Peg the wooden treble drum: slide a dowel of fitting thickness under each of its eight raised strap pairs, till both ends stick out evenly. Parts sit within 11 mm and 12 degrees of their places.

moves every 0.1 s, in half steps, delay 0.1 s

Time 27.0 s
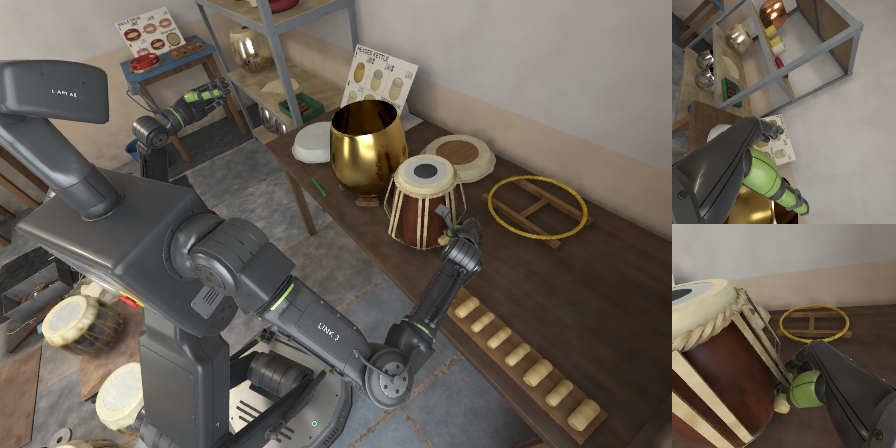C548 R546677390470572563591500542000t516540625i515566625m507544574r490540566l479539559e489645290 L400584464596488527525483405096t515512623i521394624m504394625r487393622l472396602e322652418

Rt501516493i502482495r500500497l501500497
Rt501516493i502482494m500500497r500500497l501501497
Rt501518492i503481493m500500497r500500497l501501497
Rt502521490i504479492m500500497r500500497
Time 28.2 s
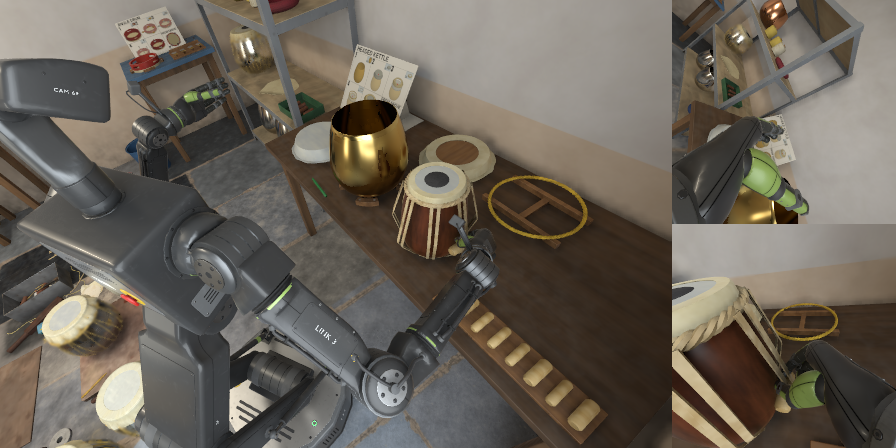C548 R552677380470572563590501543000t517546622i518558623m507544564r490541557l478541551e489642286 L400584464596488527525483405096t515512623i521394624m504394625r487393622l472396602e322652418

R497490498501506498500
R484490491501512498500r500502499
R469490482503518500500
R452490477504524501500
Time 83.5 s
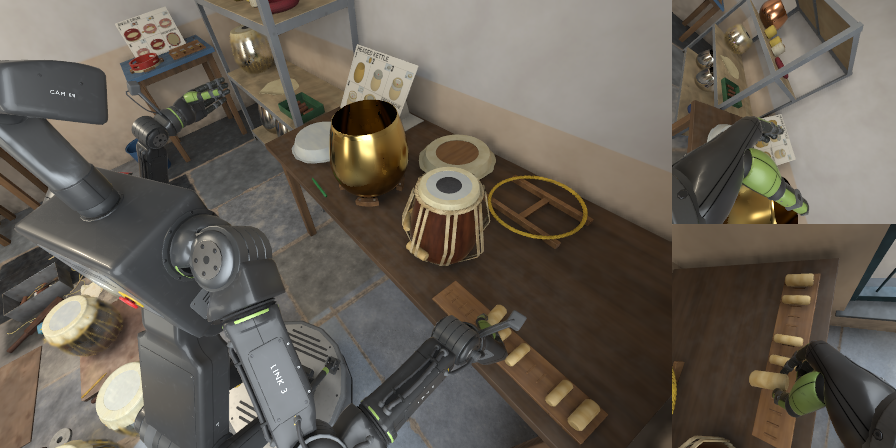C548 R551685330524549584542573446009t516533623i516569625m507544563r490542557l478541551e466636261 L400584463596488527525483405096t515512623i521394624m504394625r487393622l472396602e322652418

R466500572540494533500
R470498567538496529500
R476498562534496525500
R483498560527496520500
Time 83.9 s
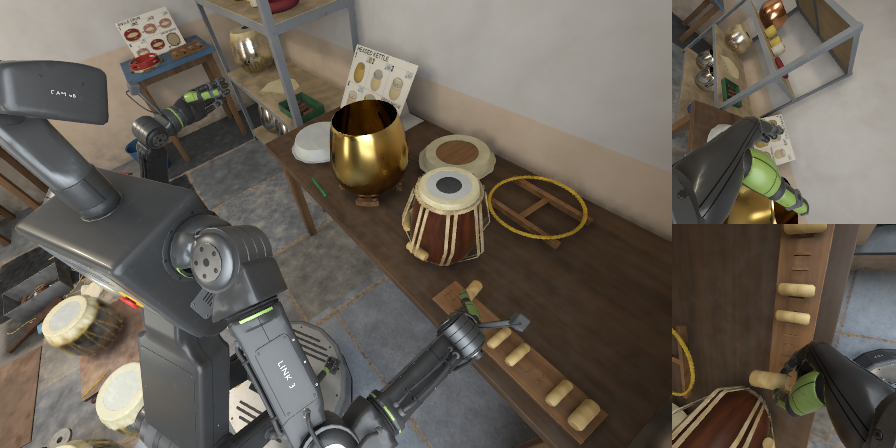C548 R544684346512526596525593471009t516533623i516569625m507545562r490543556l478541551e468640265 L400584463596488527525483405096t515512623i521394624m504394625r487393622l472396602e322652418

R489496554522498517500
R496498542515498514500
R500500530507498508500
R501498518503500502500
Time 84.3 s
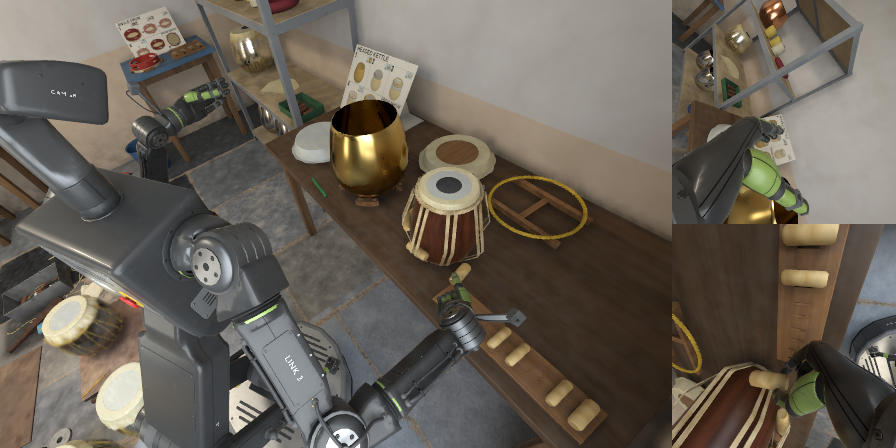C548 R542683356507514599514598485009t516533623i516569625m507545562r490543556l478541551e471644270 L400584463596488527525483405096t515512623i521394624m504394625r487393622l472396602e322652418

hold
R498498499500500500500
hold
hold
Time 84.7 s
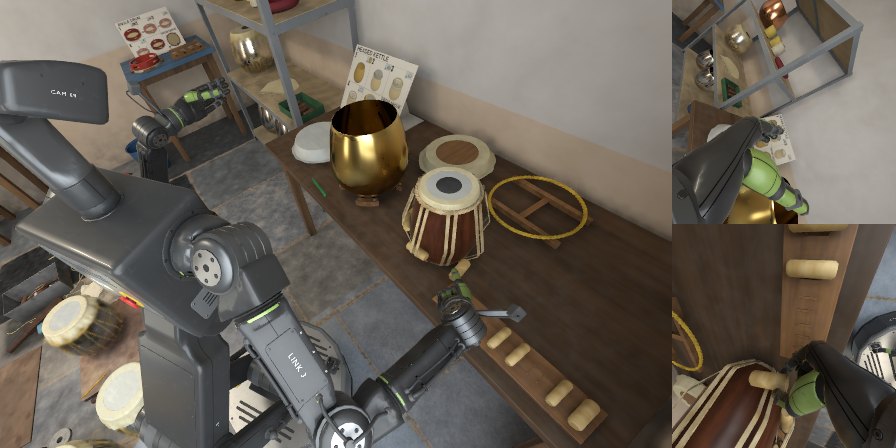C548 R542683357507513599513598486009t516533623i516569625m507545562r490543556l478541551e471644271 L400584463596488527525483405096t515512623i521394624m504394625r487393622l472396602e322652418

hold
R506494509498502499500
R511490518
R512492524498502499500
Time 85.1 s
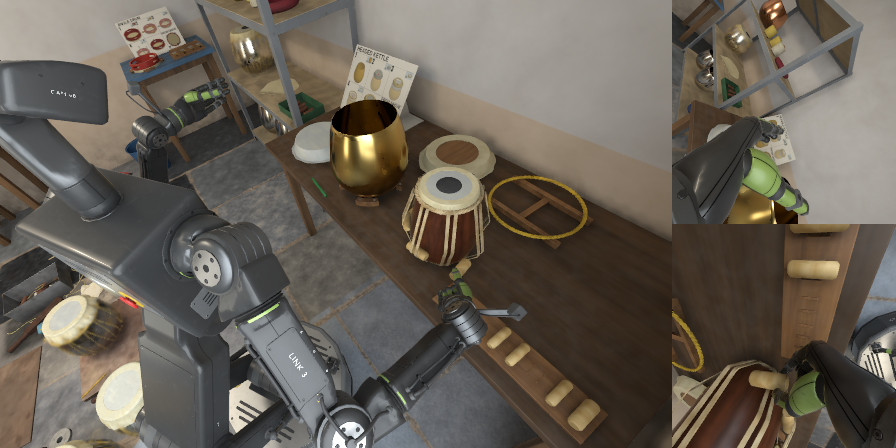C548 R544683359508513599514598486009t516533623i516569625m507545562r490543556l478541551e473644272 L400584463596488527525483405096t515512623i521394624m504394625r487393622l472396602e322652418

R512498524
R512500521500504500500
R513498520500506500500
R515498516500508500500
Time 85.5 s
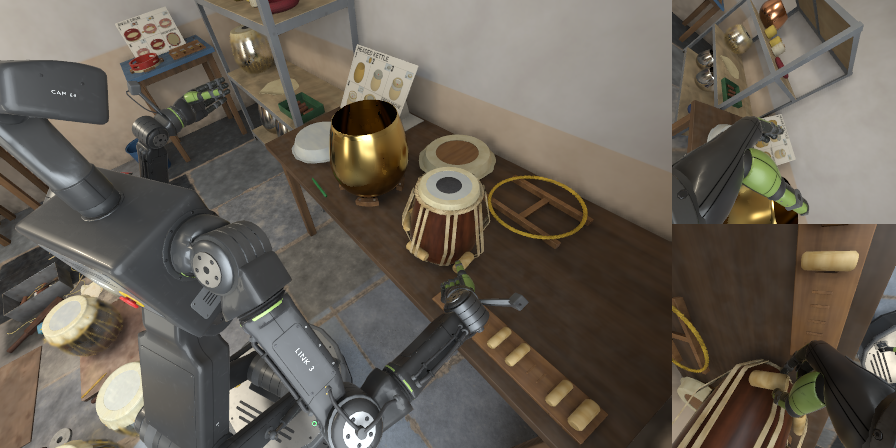C548 R547683363511514598513598485009t516533623i516569625m507545562r490543556l478541551e476645275 L400584463596488527525483405096t515512623i521394624m504394625r487393622l472396602e322652418

R518498519500508500500
R519500522500510500500e518498513
R520498523500510500500e518498516
R522500521498508499500e518502519
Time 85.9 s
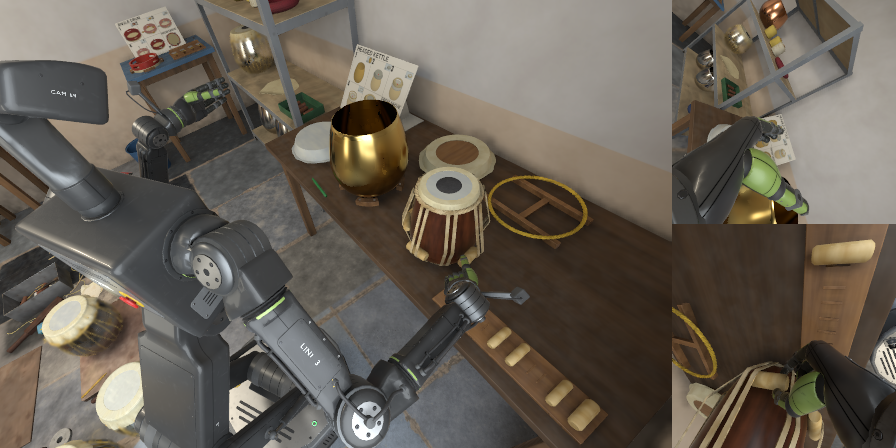C548 R552683368517514598512598484009t515533623i516569625m507545562r490543556l478541551e479645278 L400584463596488527525483405096t515512623i521394624m504394625r487393622l472396602e322652418

R522500521498506499500
R518500516
R511498508500502500500
R505498504
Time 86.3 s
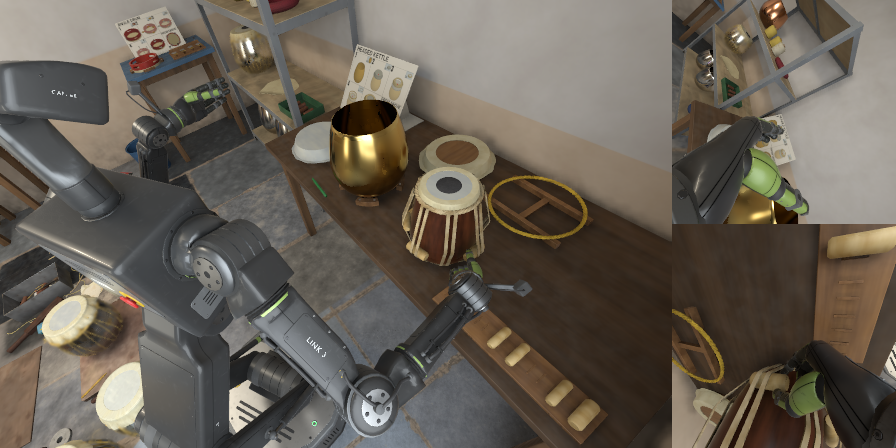C548 R556683371520514597512598484009t515533624i516568625m507545562r490543556l478541551e483645282 L400584464596488527525483405096t515512623i521394624m504394625r487393622l472396602e322652418

hold
hold
hold
hold
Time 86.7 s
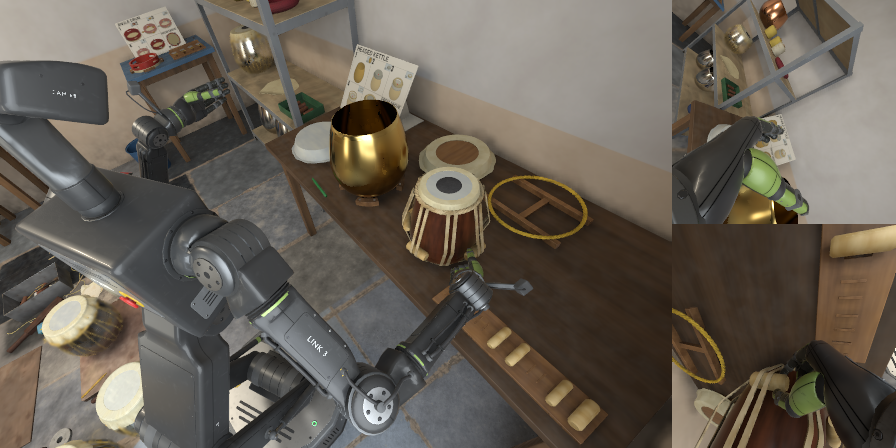C548 R556683372520514597512598483009t515532624i516568625m507545562r490543556l478541551e483645282 L400584463596488527525483405096t515512623i521394624m504394625r487393622l472396602e322652418

Rt502510498i501490498
Rt501500500i500499500
R499498494t500499500i500501500
R498498489t500501500i500500499
R495498476497500500500i500499500
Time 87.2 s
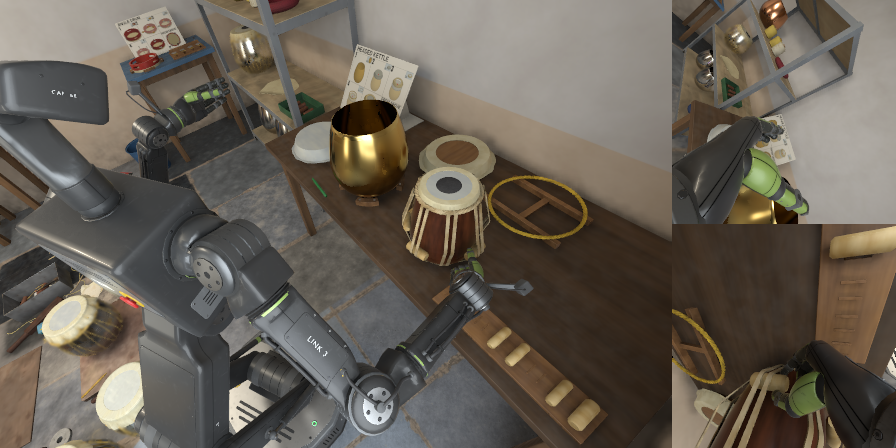C548 R556683371520514597512598483012t515530624i516570625m507545562r490543556l478541551e482645281 L400584464596488527525483405096t515512623i521394624m504394625r487393622l472396602e322652418

R490496463494498498500i500499500
R486494449485496496500t500496500i500499501m500499504r500498502l500499502
R484492438475492494500t500495500i500498500m500499506r500498506l500499503
R488492436466490489500t500495500i500499500m500500506l501497504
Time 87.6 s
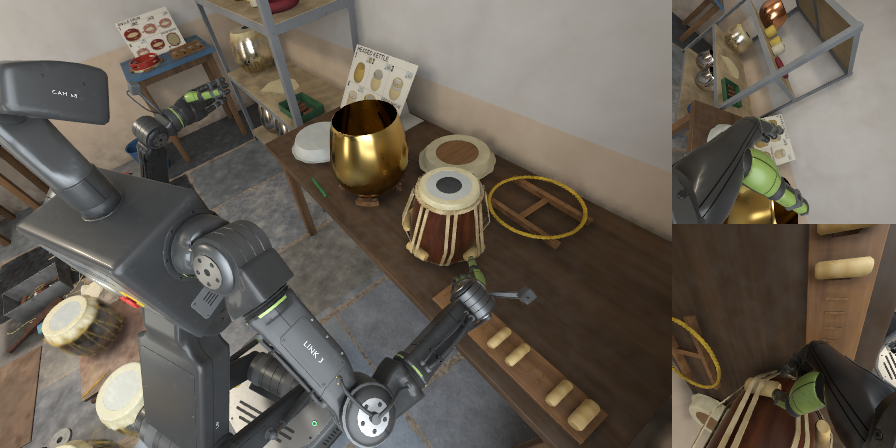C548 R554684362519522596514596476011t515530624i516568625m507545565r490541557l478541552e480641274 L400584463596488527525483405096t515512623i521394624m504394625r487393622l472396602e322652418

R488492439457488488500m500500506l501499505
R492492444451488488500i499500500m500499505r500500502
R495490446450486487500t500499500r500500502l500500503
R498490449448486486500m500500502r500500502
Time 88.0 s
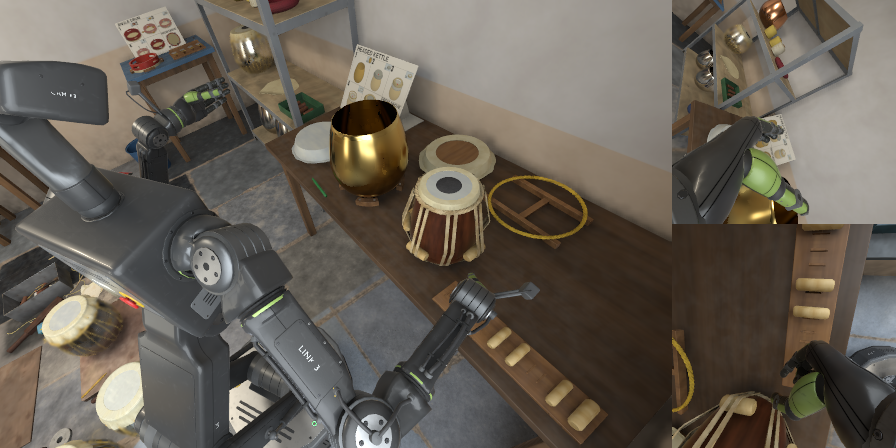C548 R552684348514550585525582448014t515526624i515568625m507544572r490540563l479539557e483630268 L400584463596488527525483405096t515512623i521394624m504394625r487393622l472396602e322652418

R497488450448486486500m499500502r500500502l500500502
R499484452448488486500r500500502e520470500
R502482451450488487500m500500501e515482504
R502476451450486487500e511492506
